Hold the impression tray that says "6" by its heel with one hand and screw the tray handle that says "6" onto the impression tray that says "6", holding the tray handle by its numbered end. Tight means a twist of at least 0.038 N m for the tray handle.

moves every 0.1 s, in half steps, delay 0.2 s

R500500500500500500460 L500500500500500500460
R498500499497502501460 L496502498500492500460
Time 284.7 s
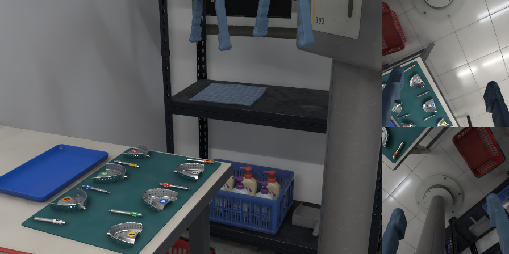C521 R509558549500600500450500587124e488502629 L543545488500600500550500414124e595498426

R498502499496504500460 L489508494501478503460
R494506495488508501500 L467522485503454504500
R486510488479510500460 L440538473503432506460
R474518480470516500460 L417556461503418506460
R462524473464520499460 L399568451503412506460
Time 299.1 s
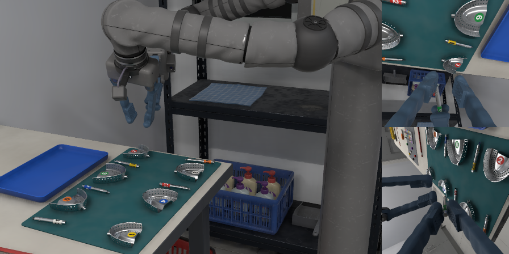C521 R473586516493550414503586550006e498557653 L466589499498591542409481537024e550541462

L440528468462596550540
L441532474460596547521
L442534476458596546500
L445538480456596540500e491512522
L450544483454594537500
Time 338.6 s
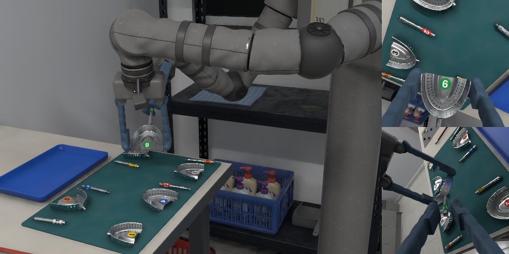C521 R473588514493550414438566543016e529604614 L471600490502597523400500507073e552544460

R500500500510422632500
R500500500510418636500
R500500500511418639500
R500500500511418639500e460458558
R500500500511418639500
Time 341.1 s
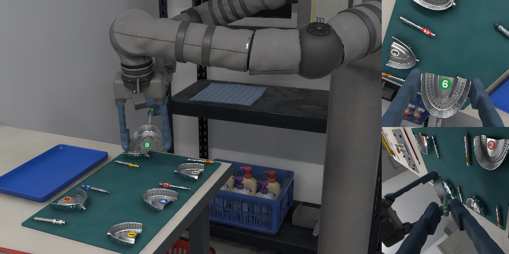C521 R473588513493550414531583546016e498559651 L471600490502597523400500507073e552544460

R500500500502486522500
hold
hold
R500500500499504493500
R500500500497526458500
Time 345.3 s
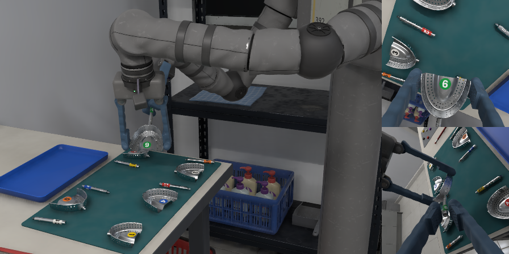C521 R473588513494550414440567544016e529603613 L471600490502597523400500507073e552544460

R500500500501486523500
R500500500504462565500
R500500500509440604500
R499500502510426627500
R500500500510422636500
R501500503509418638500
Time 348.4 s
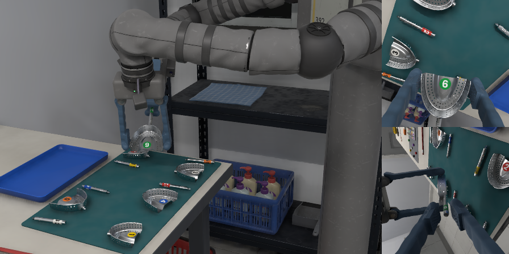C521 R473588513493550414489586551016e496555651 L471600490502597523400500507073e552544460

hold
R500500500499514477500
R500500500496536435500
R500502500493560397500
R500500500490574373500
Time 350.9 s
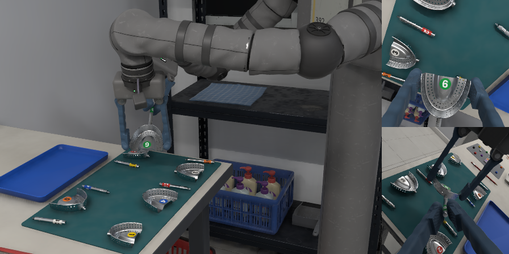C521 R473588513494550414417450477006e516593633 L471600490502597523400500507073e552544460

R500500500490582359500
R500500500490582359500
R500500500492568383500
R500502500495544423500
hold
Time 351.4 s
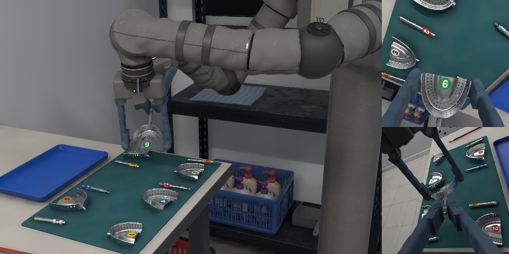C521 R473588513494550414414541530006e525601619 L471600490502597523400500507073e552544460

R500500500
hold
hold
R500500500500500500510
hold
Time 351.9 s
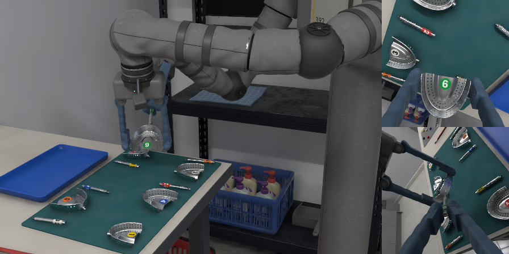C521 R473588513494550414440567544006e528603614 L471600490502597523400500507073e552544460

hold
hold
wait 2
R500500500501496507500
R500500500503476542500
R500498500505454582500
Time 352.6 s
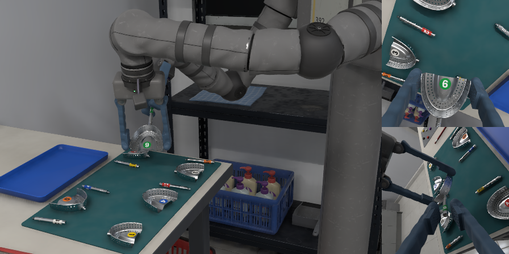C521 R473588513494550414440567544016e528603614 L471600490502597523400500507073e552544460

R500498500508434613500
R500500500510426627500
R500500500510422632500
R501502503509422633500
R499500502509420633500
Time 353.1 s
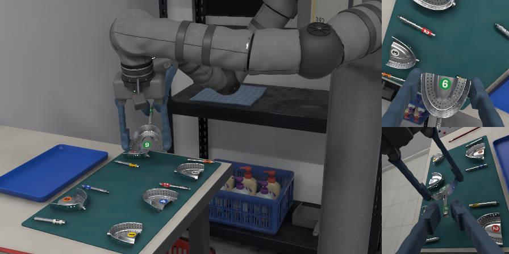C521 R473588513493551414409533526016e523600622 L471600490502597523400500507073e552544460

R502500501509420633500
R500500500509420633500e465456549
R500500500509422633500
R499500502508422635500
R499500502508422635500
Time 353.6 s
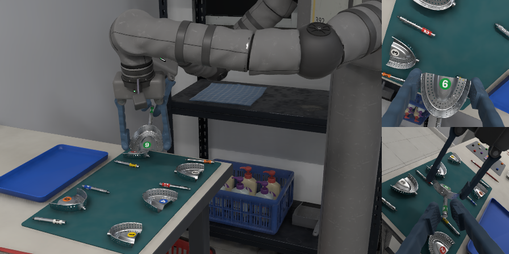C521 R473588513494551414427439469016e515591634 L471600490502597523400500507073e552544460

R499500502509420633500
R500500500511420634500
R500500500511422634500
R502500501509422633500
R501500503509422633500
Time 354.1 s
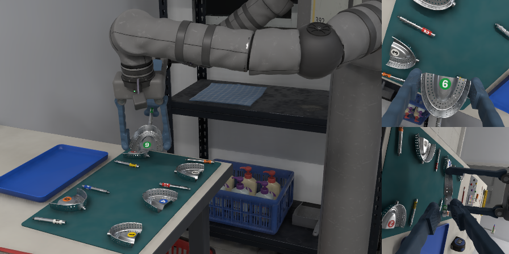C521 R473588513494550414525417450016e508581642 L471600490502597523400500507073e552544460

R499500502509420633500
R500500500510420636500
R500500500511420634500
R500500500511422634500
R500500500509422633500
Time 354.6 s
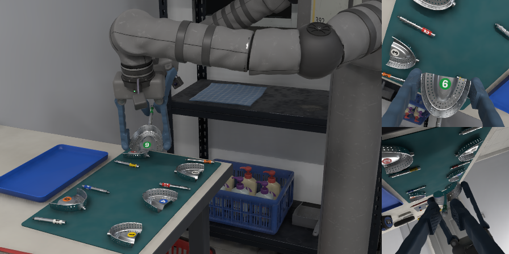C521 R473588513493550414597483482016e503571647 L471600490502597523400500507073e552544460

R500500500509420633500
R500500500511420634500
R499498502511420634500
R499500502509426629484
R499500502507446594500
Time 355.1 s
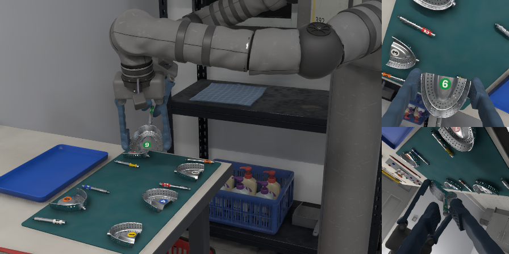C521 R473588513494550414567566534016e499562650 L471600490502597523400500507073e552544460

R500500500503468554500
hold
hold
hold
hold
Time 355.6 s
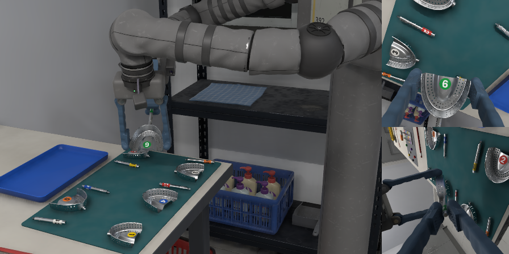C521 R473588513493550414504587550006e497557651 L471600490502597523400500507073e552544460

hold
R500500500497524458500
R500500500494548418500
R500500500492568383500
R500500500491576371500
R500500500490578368500
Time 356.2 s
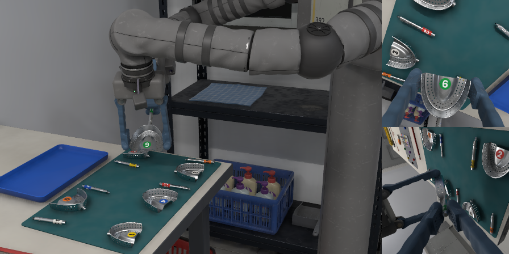C521 R473588513494550414515586549006e497558650 L471600490502597523400500507073e552544460

R500500500489578366500
R500500500489580366500
R500500500489580366500
R500500500491580367500
R500500500491576371500
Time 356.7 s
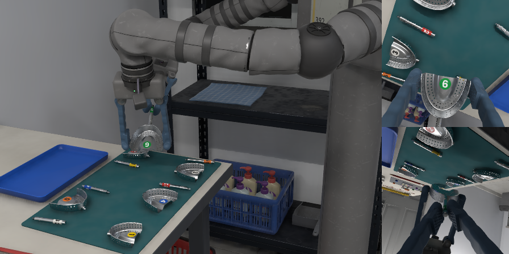C521 R473588513494550414592536515006e501567648 L471600490502597523400500507073e552544460

R500500500491562392500
R500500500493548419500
R500500500495536441500
R500500500497530451500
R500500500496526455500
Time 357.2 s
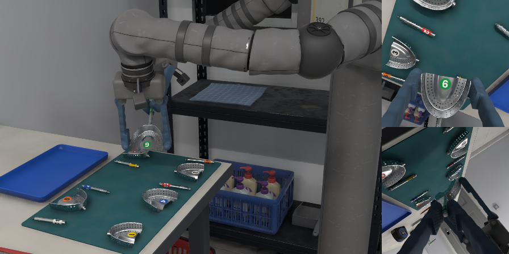C521 R473588513494550414579450465006e505575645 L471600490502597523400500507073e552544460

R500500500497528451500
R500500500495542427500
R500500500493554406500
R500500500492554408500
R500500500494544425500
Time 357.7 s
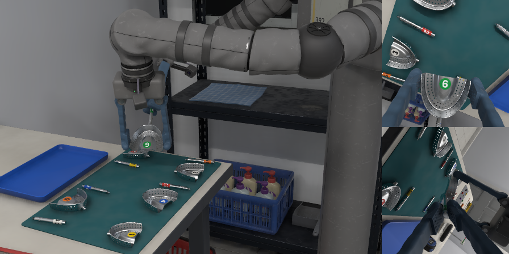C521 R473588513494550414547426453006e507579643 L471600490502597523400500507073e552544460

R500500500497534442500
R500500500497528451500
R500500500496528455500
R500500500497530451500
R500500500494542429500
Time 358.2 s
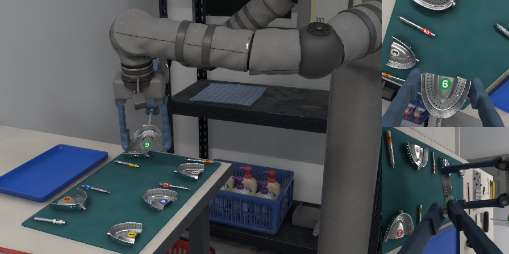C521 R473588513494550414489414450006e510585640 L471600490502597523400500507073e552544460

R500500500493558401500
R500500500491570380500
R500500500491574375500
R500500500492562394500
R500500500500488521500
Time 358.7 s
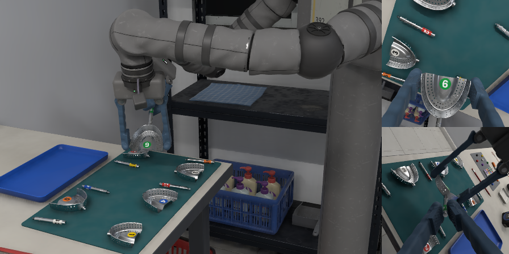C521 R473588513494550414433433466006e515591635 L471600490502597523400500507073e552544460

hold
hold
hold
R500500500501496507500
R500498500500504491500
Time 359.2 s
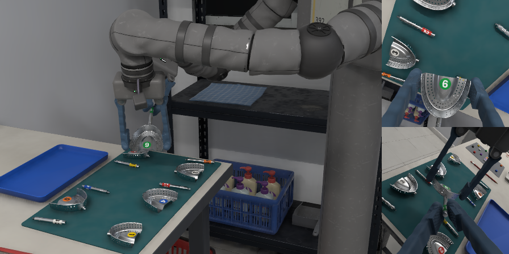C521 R473588513493550414424442472006e516592634 L471600490501597523400500507073e552544460

R500498500497526453500
R500500500494550413500
R500500500493570381500
R500502500493572376500
R500500500494554409500
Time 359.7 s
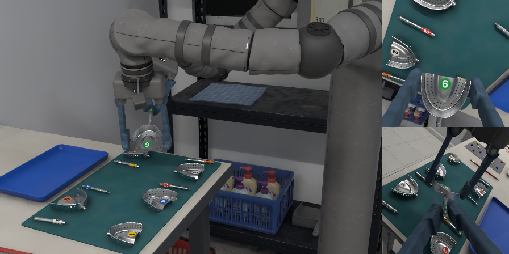C521 R473588513494550414413455480006e517593632 L471600490502597523400500507073e552544460

hold
hold
R500500500
hold
hold
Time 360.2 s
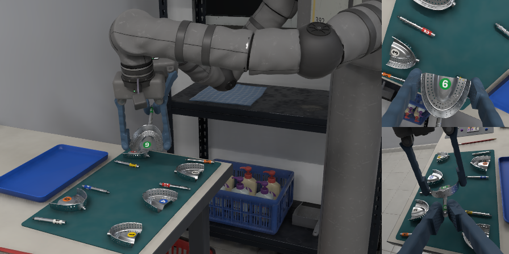C521 R473588513493550414401509513006e522598625 L471600490502597523400500507073e552544460

R500500500500504491500
R500500500498512478500
R500500500498514474500
R500500500499512481500
hold
hold
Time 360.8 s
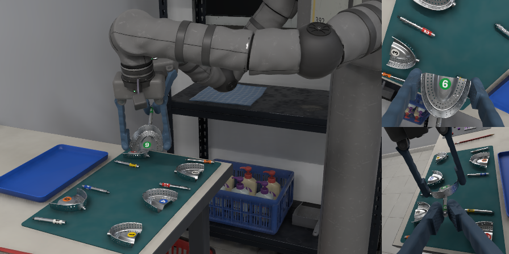C521 R473588513494550414403518517006e523599624 L471600490502597523400500507073e552544460

hold
hold
R500500500500500500519
hold
hold
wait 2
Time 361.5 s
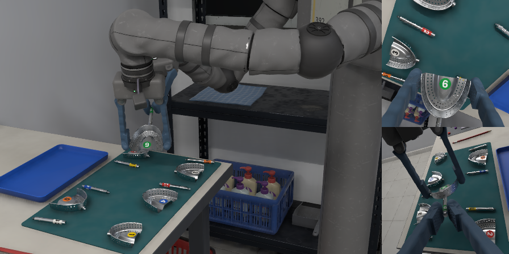C521 R473588513493550414404521520006e523599623 L471600490502597523400500507073e552544460

hold
R500498504
R501488519500496504500
R504470540501492512500 L499502497
R505444573502484526500 L495508484499504502500
R507420599502480535500 L487516473499514506500
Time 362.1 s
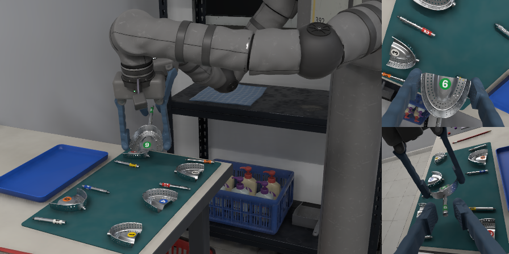C521 R473587514493550414404521520025e523599624 L471600490502597523400500507073e552544460

R507400615502480535500e471454593 L472516472496544516500
R510396614503482529500 L458512480492574528500
R508410597 L447508493488598536500
R507432572 L443504502483610541500
R505458541 L440504507479614541500
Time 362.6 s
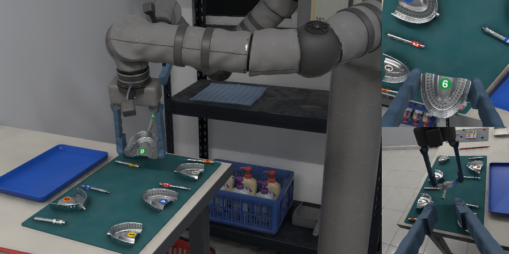C521 R474574529493550414401503510025e518592639 L469602486500598522402496520073e551543461

L441504510477614540500
L442506512473614538500
R499498502 L442510515472616535500
L444518516467616532500
L447530515466608530500
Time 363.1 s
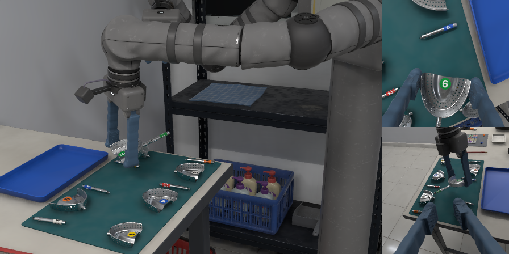C521 R475563541493550414400498506025e516588646 L456603487486598514453481586073e548541466

L458550512472584524500
L470564509480558517500
L484558505
L492542503495514504500
L497522501
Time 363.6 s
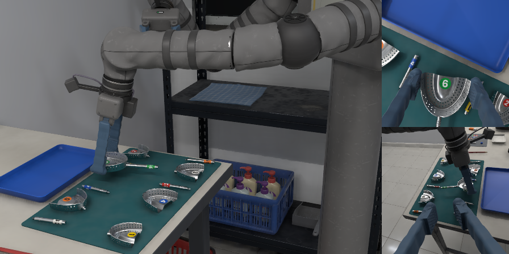C521 R475563541494550414400498506025e516587646 L447610490475597507520498598073e545542472

hold
hold
hold
L500500500500500500510
hold
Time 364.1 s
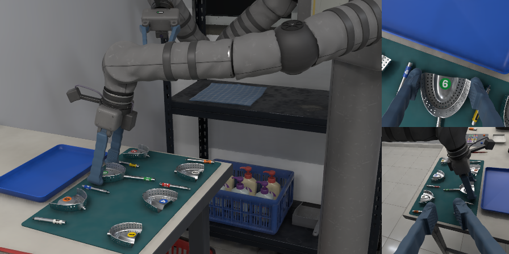C521 R475563541494550414400498506025e516588646 L446616490474596507526500597073e545545474

hold
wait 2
L501492498
L500478500e501498494
L500450500
L500418500
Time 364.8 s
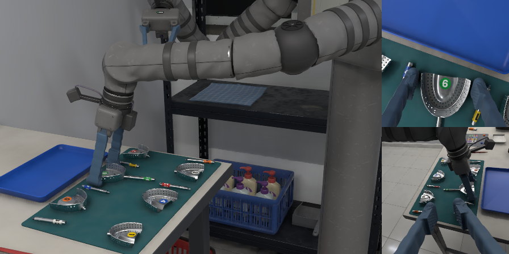C521 R475563541494550414400498506025e516588646 L446615490474596507526500597083e545545474

L500392500
L500378500
L500390500
L500414500
L502446501
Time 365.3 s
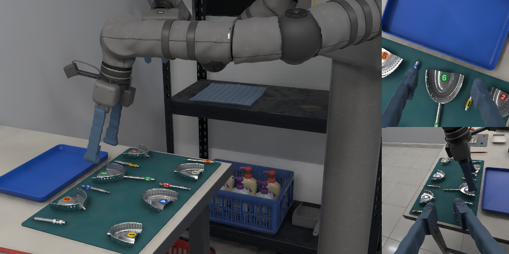C521 R475563541494550414400498506025e516588646 L446600490473596507526500597083e545538470

L502472501
hold
L500496500
hold
hold
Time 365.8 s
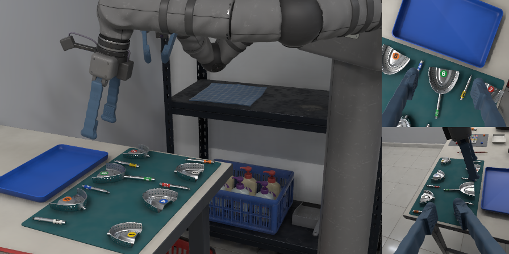C521 R475563541494550414400498506025e516588646 L446588490474596507526500597083e545531469

hold
hold
hold
hold
hold
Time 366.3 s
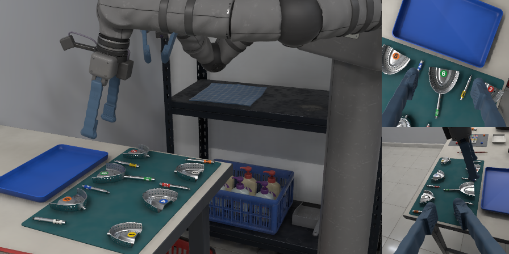C521 R475563541494550414400498506025e516588646 L446588490474596507526500597083e545531469

hold
hold
hold
hold
hold
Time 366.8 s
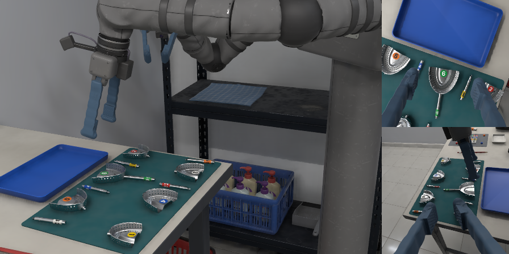C521 R475563541494550414400498506025e516588646 L446588490474596507526500597083e545531469

done
